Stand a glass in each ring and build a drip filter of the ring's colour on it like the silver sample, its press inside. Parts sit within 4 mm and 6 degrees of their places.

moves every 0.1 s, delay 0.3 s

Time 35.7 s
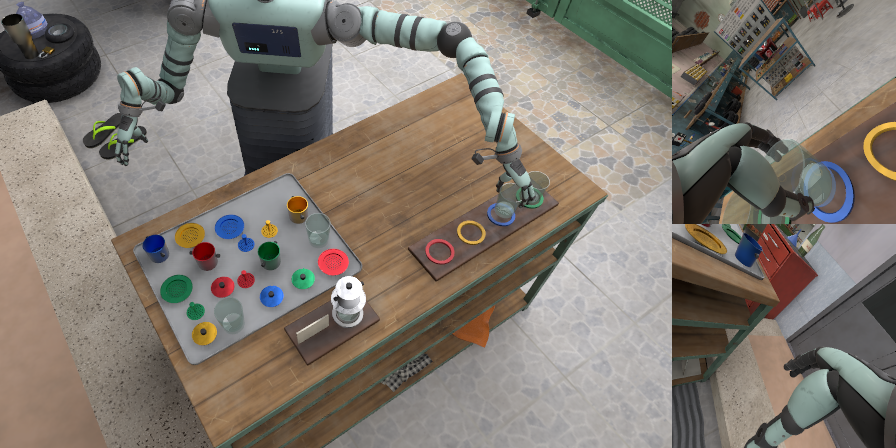C555 R352795518500600500456500410080t513490603i518589604m503590605e363801593 L617778462500600500427500568056t513495604i518426605m503427605e580720549

hold
L497496501
L496496502
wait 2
L499498501
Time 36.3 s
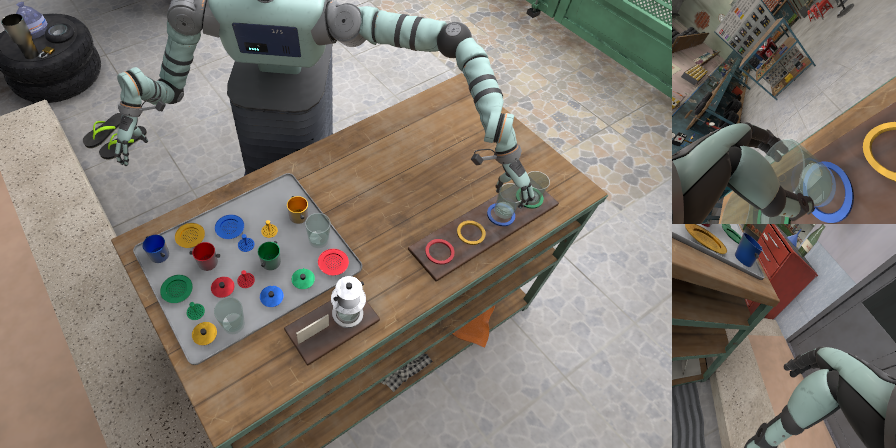C555 R352795518500600500456500410080t513490603i518589604m503590605e363801593 L617778462500600500427500568056t513495604i518426605m503427605e580720549

L499499501
L500501501
L500505502
L499508502
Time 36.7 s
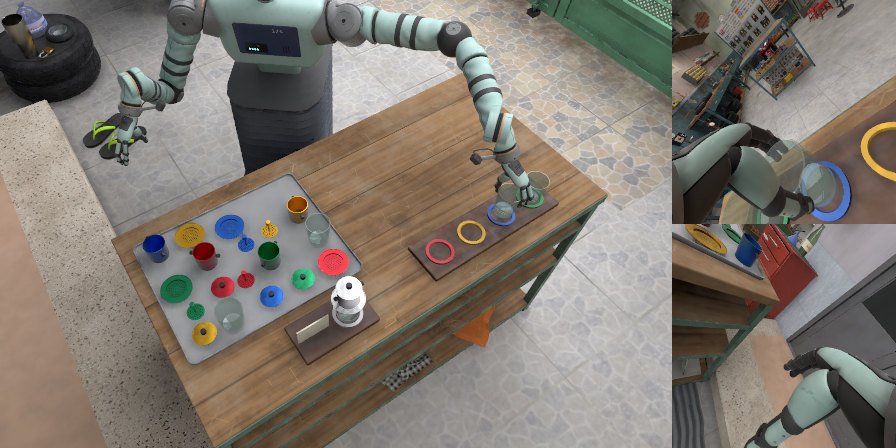C555 R352795518500600500456500410080t513490603i518589604m503590605e363801593 L616778462500600500427500568056t513495604i518426605m503427605e580719549

L499508502500500499500
L500506502
L499503502
L499501501
